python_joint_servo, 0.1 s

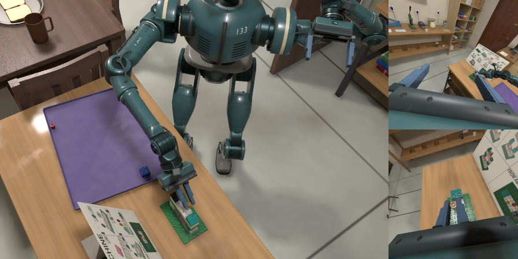R joints 92 23 -101 66 -87 35 5, 690 -43 128, 55 48 -68, 64 -76 -1, 14. L joints 39 97 29 136 -85 83 49, 327 312 465, 93 -5 -36, -4 -100 2, 110. Torso joints 333. Base. Camera 1192 -32 1264, -57 -2 -82, -12 99 6
right.servo_j([1.599, 0.394, -1.755, 1.152, -1.527, 0.606, 0.081])
right.gripper.move(0.014)
left.servo_j([0.676, 1.690, 0.508, 2.379, -1.484, 1.449, 0.863])
left.gripper.move(0.110)
torso.move(0.333)
base.move(0.000, 0.000, 0.000)

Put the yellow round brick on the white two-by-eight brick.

right.servo_j([1.585, 0.393, -1.758, 1.147, -1.536, 0.589, 0.081])
right.gripper.move(0.000)
left.servo_j([0.678, 1.686, 0.508, 2.380, -1.484, 1.452, 0.862])
